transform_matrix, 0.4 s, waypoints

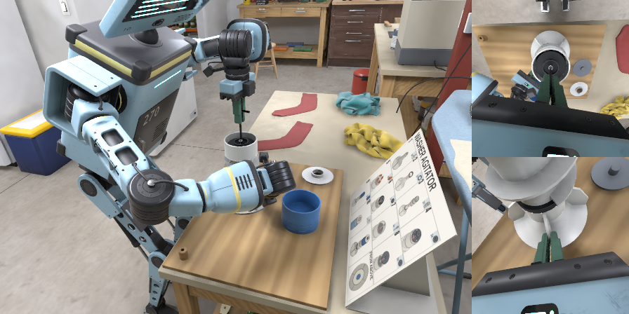R 472 -126 820, -46 48 -75, 72 69 0, 5. L 418 -70 1054, 0 0 -100, 26 97 0, 6. Camera 698 -890 1443, -29 81 -51, 95 31 -5
right matrix: -0.512 0.725 -0.461 0.472 0.542 0.689 0.481 -0.126 0.667 -0.003 -0.745 0.820; gripper: 0.005
left matrix: -0.966 0.257 0.000 0.418 0.257 0.966 0.005 -0.070 0.001 0.004 -1.000 1.054; gripper: 0.006

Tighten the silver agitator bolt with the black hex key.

right matrix: -0.515 0.720 -0.465 0.471 0.538 0.694 0.479 -0.126 0.668 -0.004 -0.744 0.820; gripper: 0.000
left matrix: -0.777 -0.629 0.001 0.419 -0.629 0.777 0.003 -0.068 -0.002 0.002 -1.000 1.055; gripper: 0.000
